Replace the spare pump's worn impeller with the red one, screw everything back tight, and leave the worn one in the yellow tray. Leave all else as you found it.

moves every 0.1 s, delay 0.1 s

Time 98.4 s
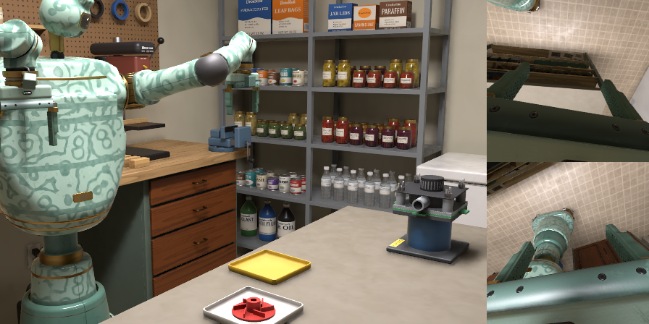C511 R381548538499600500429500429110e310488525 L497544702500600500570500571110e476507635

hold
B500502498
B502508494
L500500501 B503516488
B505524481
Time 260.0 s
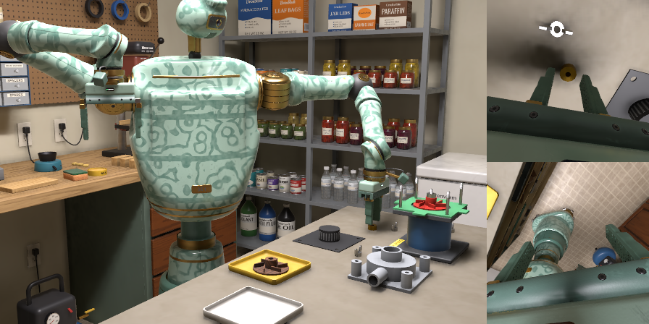C511 R419548575500600501402500480110e352488603 L596623646500600500431500427040e595523702

L500511501
L500505501
L500501500
hold
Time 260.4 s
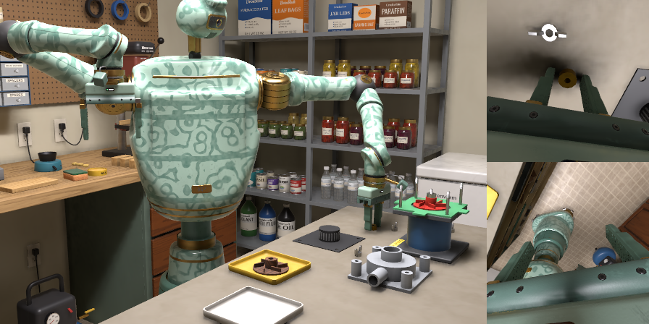C511 R419548575500600501402500480110e352488603 L596627646500600500428500431040e596524700

hold
L500499500500500500475
hold
hold
hold
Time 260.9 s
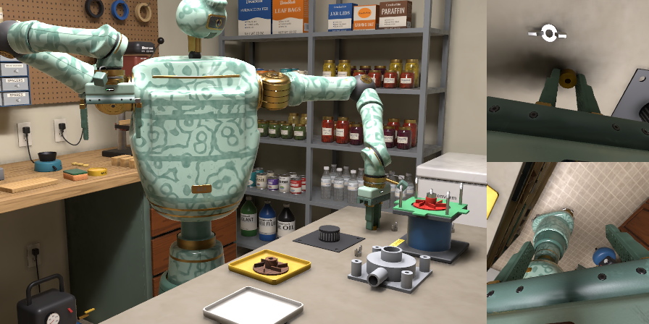C511 R419548575500600501402500480110e352488603 L596627646500600500428500431025e596524700

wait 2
L500493501
L500484500
L500471499500498500500e493497518
L501460497500494500500e492494519
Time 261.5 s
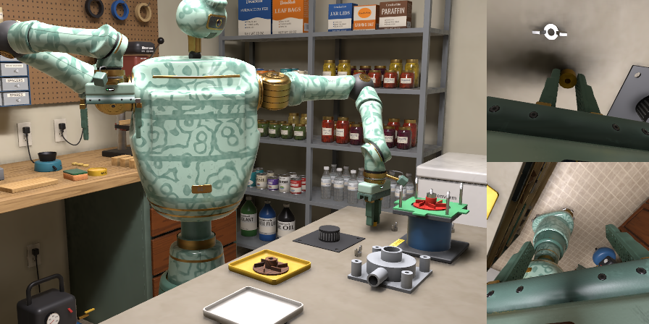C511 R419548575499600501402500480110e352488603 L596620646500600500429500430025e594523705

L503452492500486501500e493494515
L506449487500478501500e496495508
L510451482501468500500
L513453477501460500500
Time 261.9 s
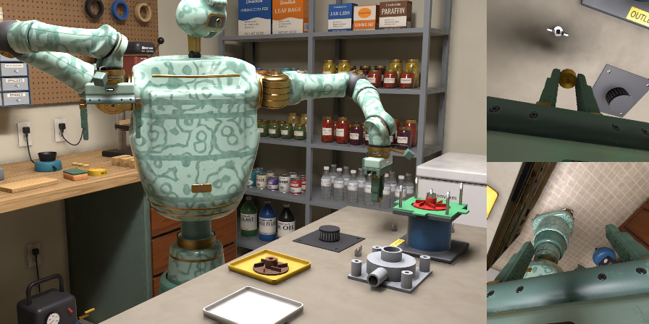C511 R419548575500600501402500480110e352487603 L599598641500600500455500411025e592521709

L514460475501455500500e507506485
L514466474500453500500
L515472473500452500500
L515476473501452500500
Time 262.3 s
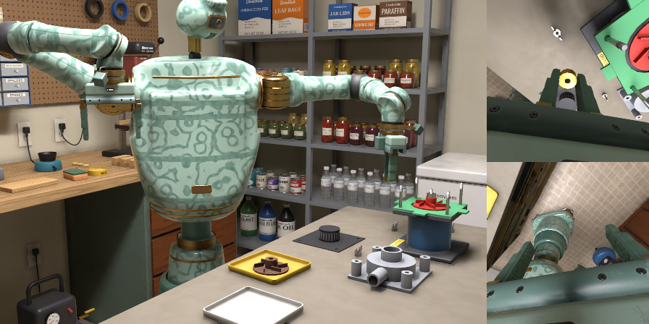C511 R419548575500600501402500480110e352488603 L605583630500600500523500403025e595522701

L515480473501452500500
L515483473500452499500
L515486473500452499500
L514488474500453499500
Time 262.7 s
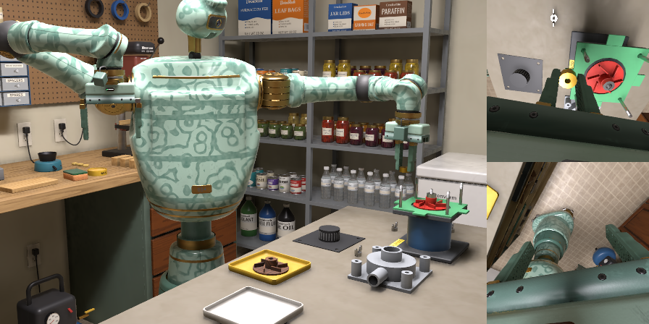C511 R419548575500600501402500480110e352488603 L612576618500600500582500442025e599523689

L514491475500453499500
L515493474500453500500
L515497474500453500500e503500470
L514501475501454499500e501497472
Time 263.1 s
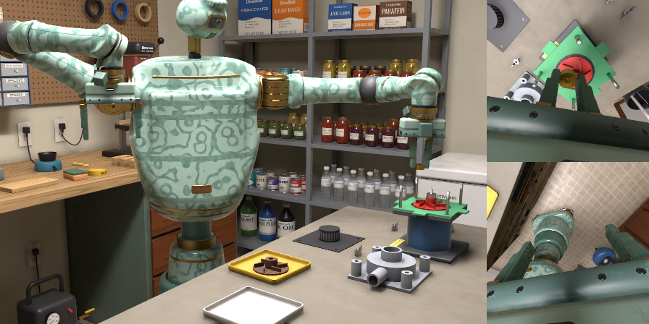C511 R419548575500600501402500480110e352488603 L618573607499600500600501510025e600524676

L512507479500461499500e500499475
L509512485500471499500e499504483
L505515492500484499500
L502514498
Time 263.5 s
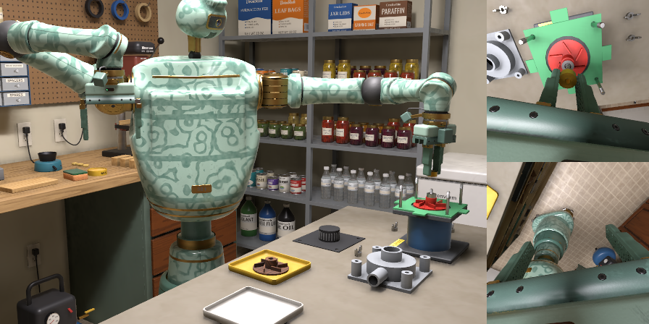C511 R419548575499600501402500480110e352488603 L622578600500600501585500552025e600525668

L500508501499499500500
hold
hold
L500500500
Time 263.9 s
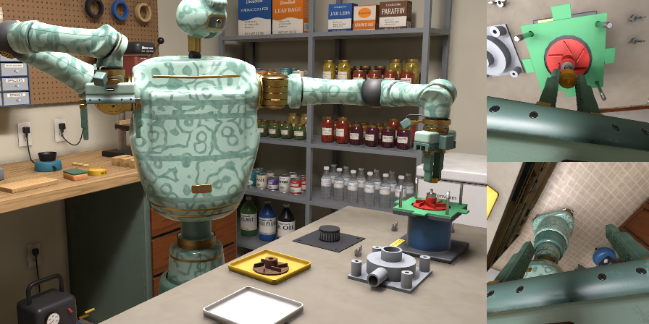C511 R419548575500600501402500480110e352488603 L622580600500600500585500553025e600526668

hold
L499501501
L499503501
L500504501
L500504501
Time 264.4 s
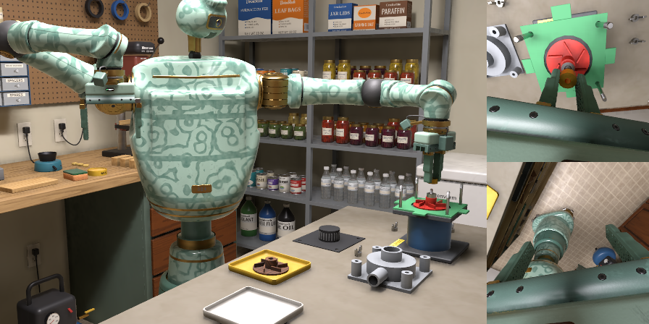C511 R419548575500600501402500480110e352488603 L622581600500600500585500553025e600526669

L499504501
L499504500
L500504500
L500505500
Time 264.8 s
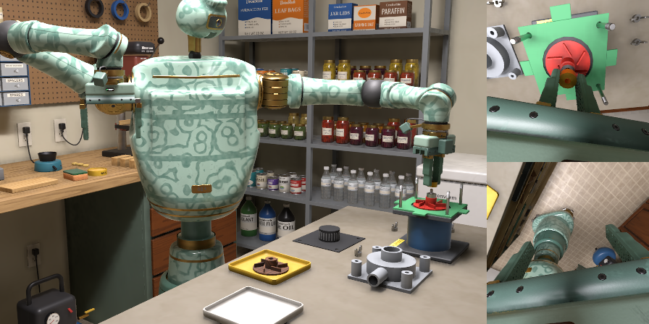C511 R419548575500600501402500480110e352488603 L622583600500600500585500553025e600526669

L500505501
L500504501
L500504501
L500504500
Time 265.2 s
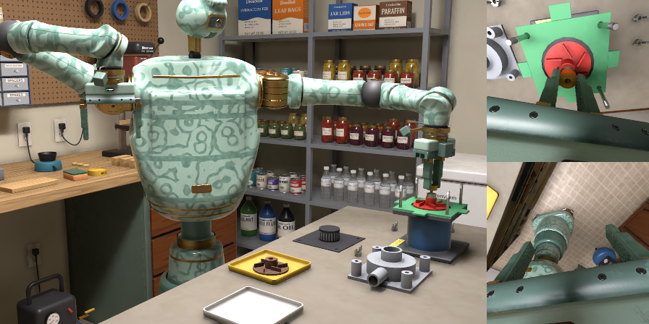C511 R419548575500600501402500480110e352488603 L622585600500600500585500553025e600527669

L500504500
L500504500
hold
L500500500
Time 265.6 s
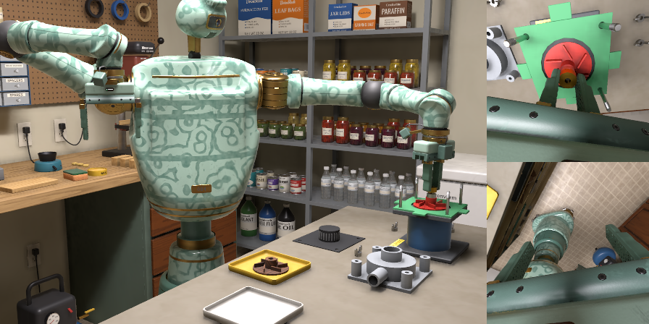C511 R419548575500600501402500480110e352488603 L622586600500600500585500552025e600527668

hold
hold
hold
hold
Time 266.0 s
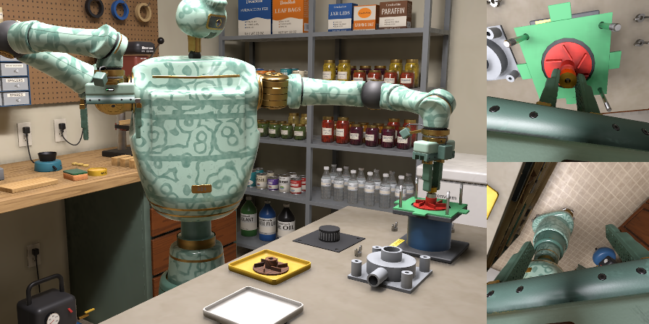C511 R419548575500600501402500480110e352488603 L622586600500600500585500552025e600527669

hold
L500500500500523500500
L500500500500546500500
L500500500499555500500
L500500500499555500500
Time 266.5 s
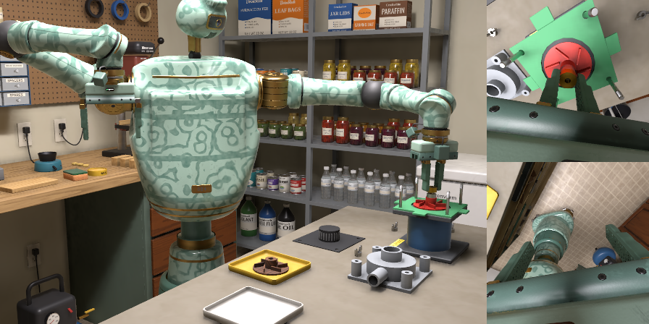C511 R419548575500600501402500480110e352488603 L622586600500600500600500501024e600527668

L500500500499556500500
L500500500500555500500
L500500500500555501500
L499500500499556501500
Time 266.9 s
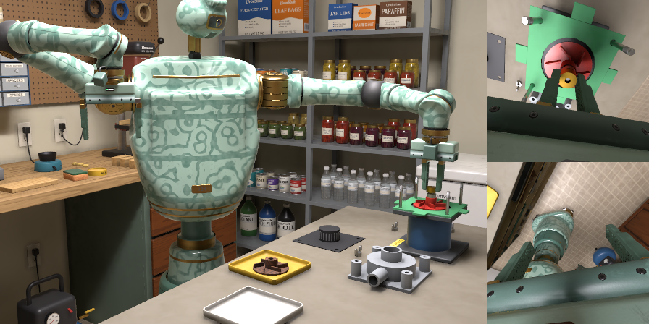C511 R419548575500600501402500480110e352488603 L622586600500600500568500426024e600527668

L499500500499556501500
L499500501500555501500
L499500501500555500500
L499500501499555500500
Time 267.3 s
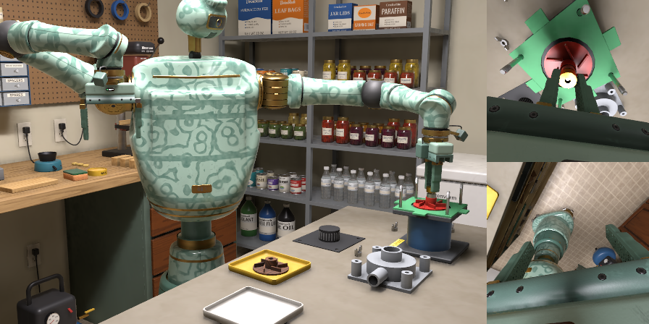C511 R419548575500600501402500480110e352488603 L622586600501600500490500400024e600526668

L499500501499555501500e501496499
L499500501500556501500
L499500501500556501500
L499500501499556501500
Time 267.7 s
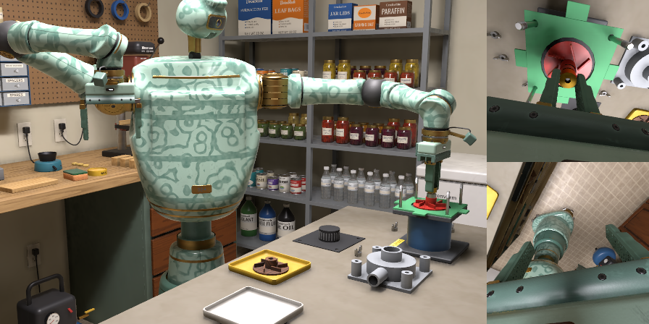C511 R419548575500600501402500480110e352488603 L622586600500600500420500440024e600525668

L499500502499555501500
L500500502499556501500
L500500502499555501500
L500500502500556501500
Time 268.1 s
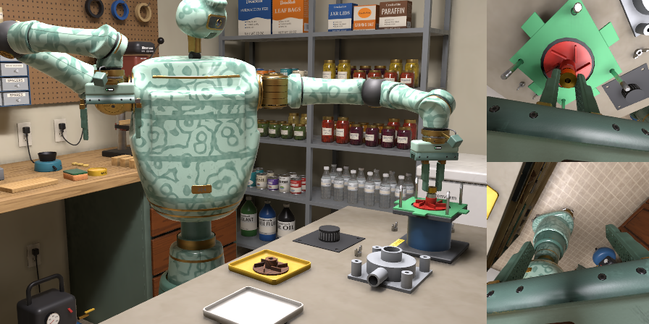C511 R419548575500600501402500480110e352488603 L622586600501600500402501519024e600525668

L500500502500556501500
L500500501500555501500
L500500501500555501500
L501500501500556501500e500496499
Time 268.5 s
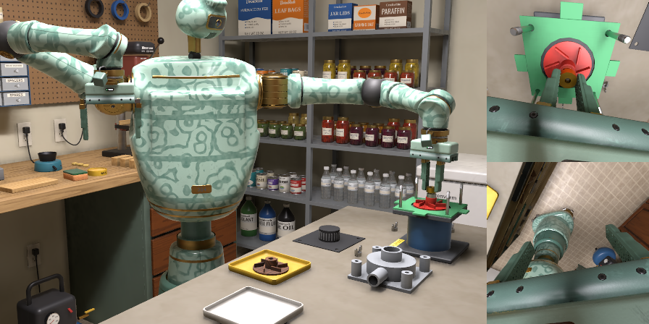C511 R419548575500600501402500480110e352488603 L622586600501600500448501586024e600525668

L501500501500556501500
L501500501500556501500
L501500501500556500500
L501500501500551500500
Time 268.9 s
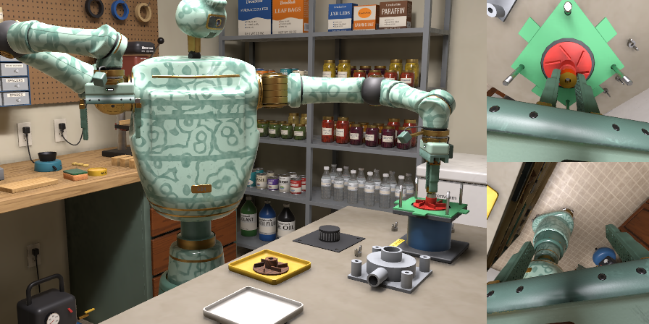C511 R419548575500600501402500480110e352488603 L622587600500600500529500596024e600524668

L501500501500532500500
L501500501500511500500
hold
hold
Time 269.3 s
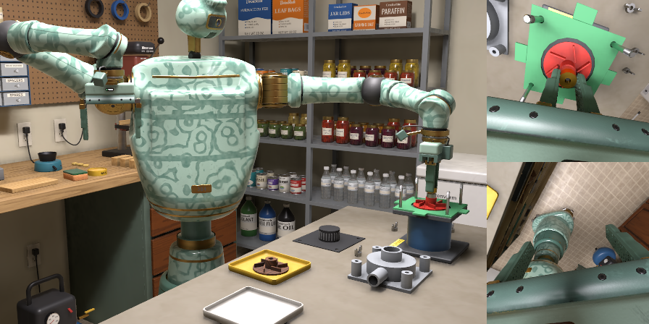C511 R419548575500600501402500480110e352488603 L622587600500600500555500583024e600524668

L501500501500500500510
L501500501500500500509
hold
hold
